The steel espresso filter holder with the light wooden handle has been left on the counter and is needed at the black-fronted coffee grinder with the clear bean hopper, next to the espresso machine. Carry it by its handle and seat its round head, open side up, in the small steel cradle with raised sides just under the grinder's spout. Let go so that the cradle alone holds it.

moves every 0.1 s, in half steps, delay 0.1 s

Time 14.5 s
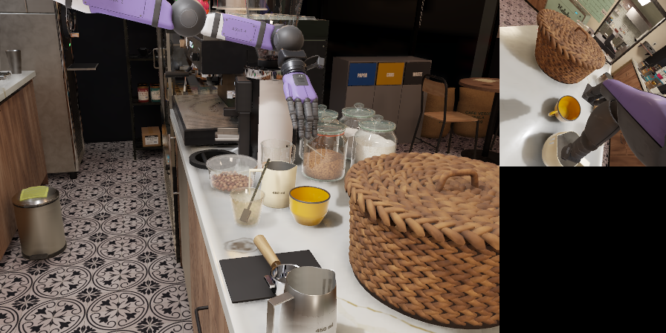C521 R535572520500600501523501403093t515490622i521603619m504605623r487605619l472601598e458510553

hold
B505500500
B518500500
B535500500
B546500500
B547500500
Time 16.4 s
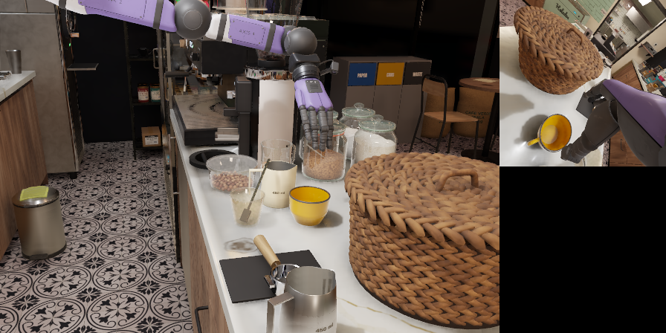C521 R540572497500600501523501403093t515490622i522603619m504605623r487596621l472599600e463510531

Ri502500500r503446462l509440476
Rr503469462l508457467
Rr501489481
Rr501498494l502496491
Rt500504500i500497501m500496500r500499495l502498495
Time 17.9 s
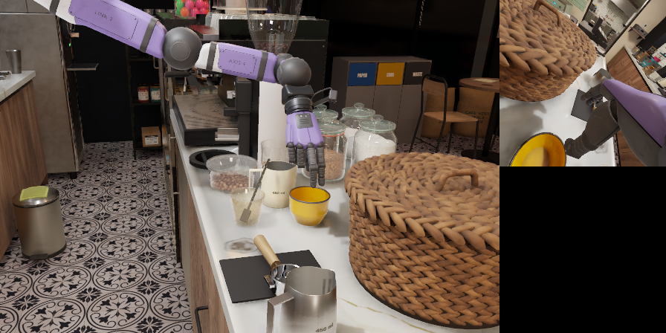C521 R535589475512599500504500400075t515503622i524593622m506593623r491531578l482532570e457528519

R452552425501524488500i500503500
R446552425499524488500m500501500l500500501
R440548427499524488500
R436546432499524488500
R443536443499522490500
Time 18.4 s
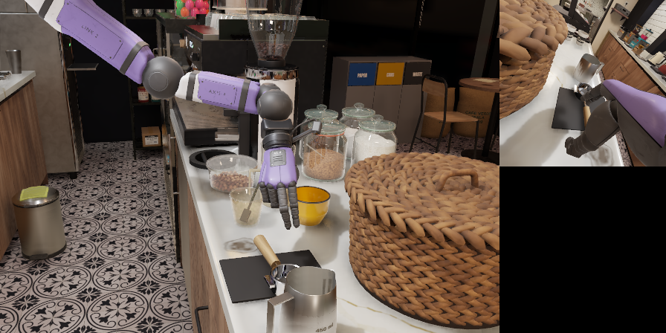C521 R522603455522597497483501402075t515503622i524593622m507593623r491531578l481532570e447544509

R454528457498516492500
R469518472498512494500
R479512483500508496500
R490504491
hold
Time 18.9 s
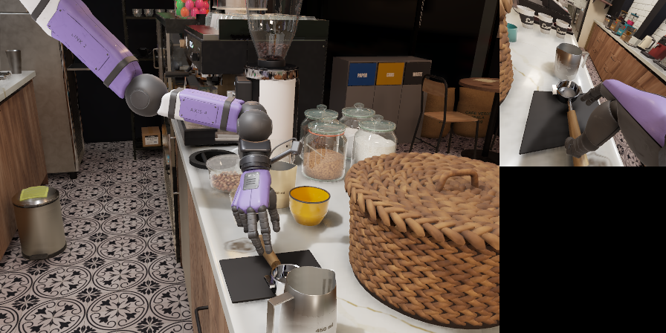C521 R511609444529596493469502405075t515502622i524593622m506593623r491531578l481532570e438553504

hold
hold
R502508502
R504518504
R504530504
R504536504
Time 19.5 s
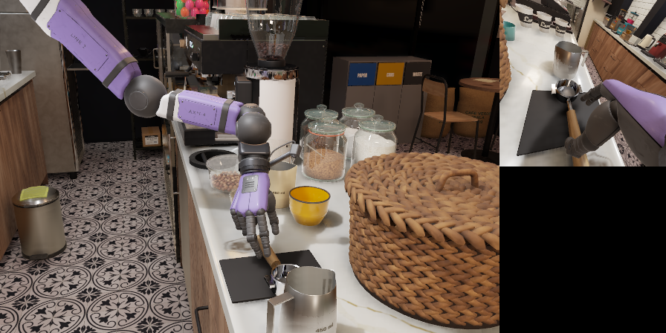C521 R511611444528596493469502405075t515502622i524593622m506593623r491531578l481532570e439553504

R502540504
R500536502t500501500m500499500
R490522499t500506500i500497500m500497500l501500500
R474508499498500500500t500503500i500497501m500496500
R456500494498498502500t500504500i500496501m500495500
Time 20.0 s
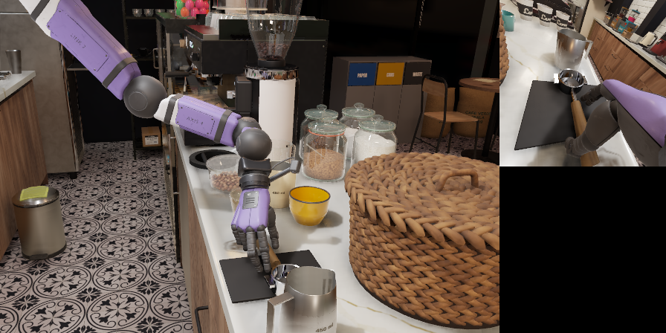C521 R511620445528596492469502405074t515504622i523592622m506592623r491531578l481532570e438553505

R441498485498496502500t500504500i500494501m500497500
R430498470498496502500t500516499i500489501m500492500r500499496l501500498
R424500458498496502500t501519498i499488500m500491499l502499496
R429498446498496502500t501526496i499486500m500487499r500499496
R437500438498496502500r500499496l502500496
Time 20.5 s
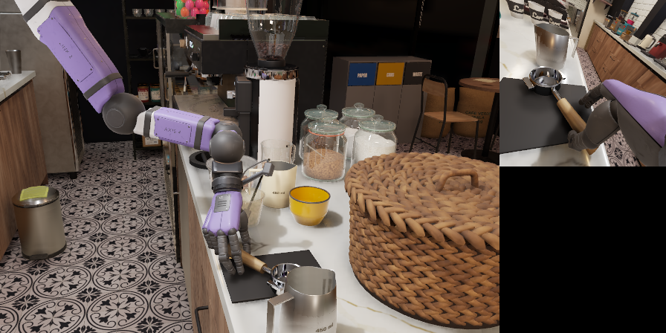C521 R495620439527596492472500404050t516517622i523580624m506583623r491531576l482532568e423564504

R453500435498496502500t501513497i500494500m500494499r500499496l501499496
R465500440498496502500t500499500i500501500m500501500r500499496l501499496
R480498457t498481503i501505499m500502501r500501503l500500503
R491500477r500501504
R506500492500500500500i501503500r500502506l499501505
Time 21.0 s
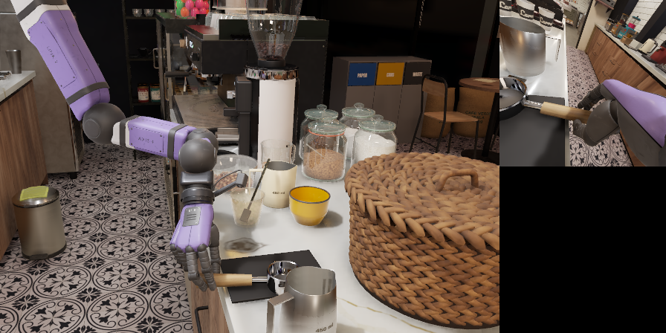C521 R484620424526596491475498403030t516529620i523573623m506576622r491530572l483530563e415568499

R518498497500500502500t500495500m500502500r500501503l499502505
R538498500500502506500t501507499i500497500m500498499r500500501
R556498503500504508500t500502500m500497500l500501503
R564502506502504508500t500502501
R556508503502504508500t500501501m500498501
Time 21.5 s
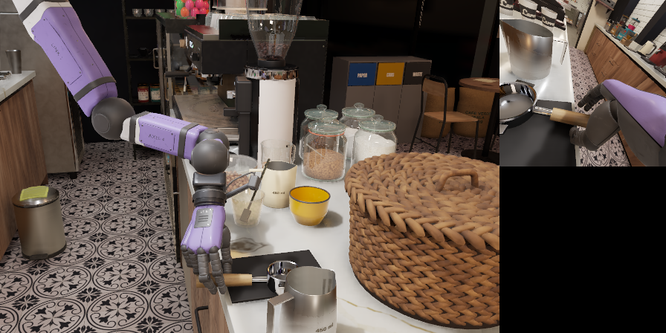C521 R491619423522597491474497404040t515520621i524574623m506576622r491531578l482532570e423563497

R540512502502502506500t500504500i500499500m500499500
R522512501500500504500t501514497i500493499m500494498r500499496l501500498
R506510500500500502500t503521494i499489498m499489497l501499496
R498510500t504518496i499491499m500491498r500499496l502499496
Rt501494502i500505501m500504502r500501502l500501502
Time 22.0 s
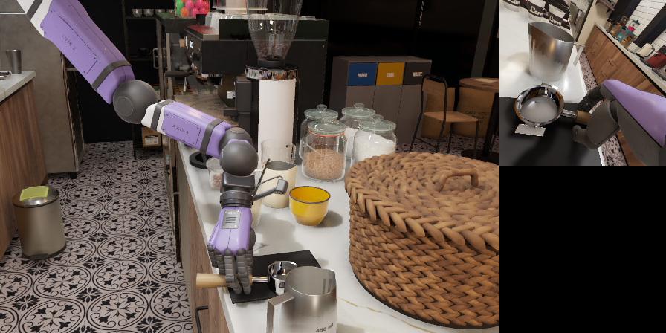C521 R500621424518598491472497404025t514528620i523568622m506569621r491531576l482532568e435554494

Rt501490503i501509502m500506503l500501502
Rt501489503i501509501m500507503
R496506504502492500500t502489502i501504500m500508502l500500502
R498504506502484500500t502490502i500499500m500506502l500500502
R496506506500482500500t501492502
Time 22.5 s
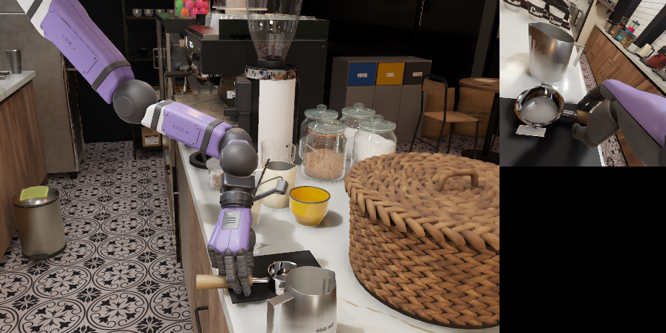C521 R500621424518598492476497403033t516525621i524574623m506571622r491532578l482532569e433556495

R498506504500482500500t499497501i499500500m500503501
Rt499506499i500499499m500497499r500499498l500500499
Rt499511498i500497500m500494499r500499496l501499497
R496506504t499510498l502499496
Rt500513496i500495499m500493498r500499496l502499496
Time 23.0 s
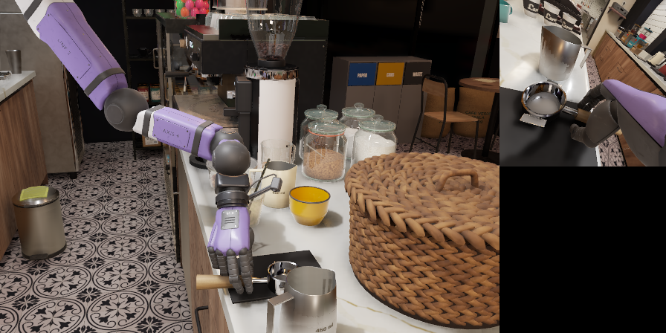C521 R500621424518598494485496401027t516529621i524571623m506571623r492531576l482531568e429559495

Rt501519493i499489498m499487496r500499496l501499496
Rt503527487i498485496m499481493r500499496l501499496
Rt503526488r500499496l501499496
Ri498486496m499481493r500499496l501500497
R496502504500500492500r500499496l501500498
R494498504499500482500t504526488m499481493r500499496l500500498
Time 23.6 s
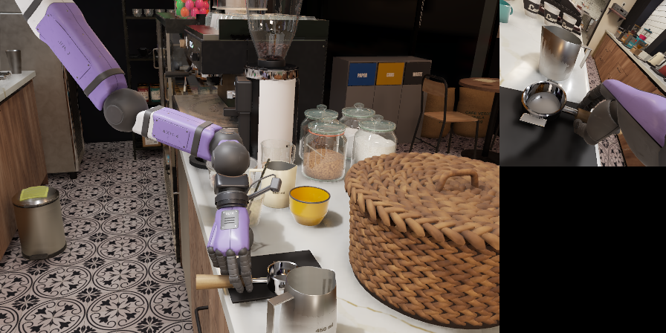C521 R500621424518598493485496401018t515534620i523566622m506569622r492529571l484530561e429559495

R492494504497500474500r500499496
R494490502498498470500
R494486500496498472500t504527487m500484494r500500496l500501499
R496482498495500474500
R498480500497500480500
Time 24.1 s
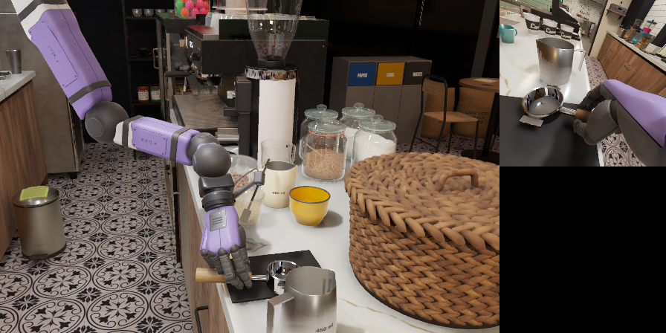C521 R499619425538592491486497401017t516534620i523566622m505566622r492528567l483530558e415568498

R500476500499500486500
R502480500r500500497l500501500
R500484498
R500488498
hold
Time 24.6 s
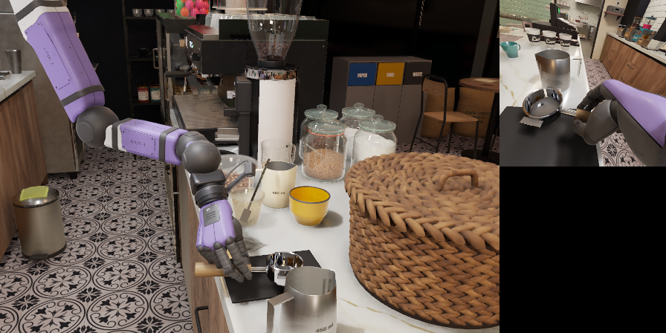C521 R499615425547588490486497401018t516533621i523566622m506566622r492529565l483531556e410570500

hold
hold
R498492500
R494484498500498496500
R488472495500496496500
R480462491500494498500
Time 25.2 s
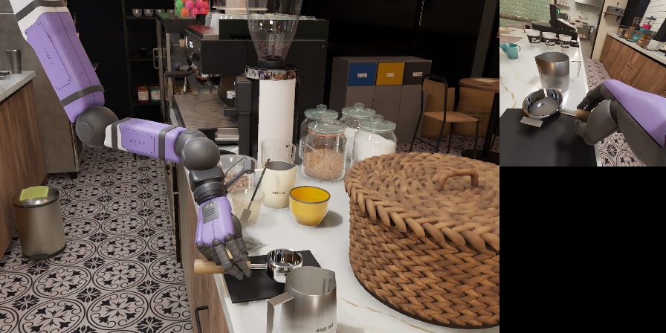C521 R499613424547588491486497401018t516533621i523566622m506566622r492529564l483531556e410570500

R471450484502492500500
R461444476502490500500t503528486l501500501
R454446467502488498500
R448454465502488498500
R444460461502488498500
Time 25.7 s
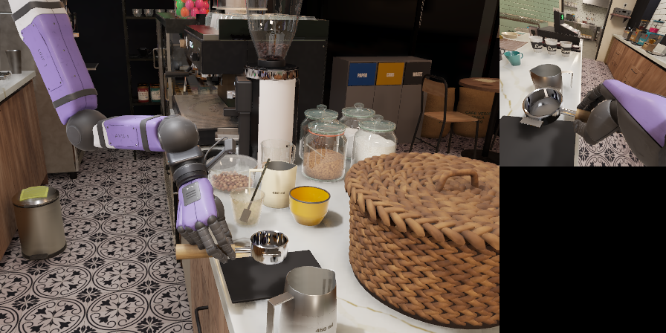C521 R489600419547588497495499400017t516534621i523566622m506566622r492529564l483531556e402573498

R446468459502488498500
R450478463502490498500
R461484472502492498500
R475490481
R485492487500498498500
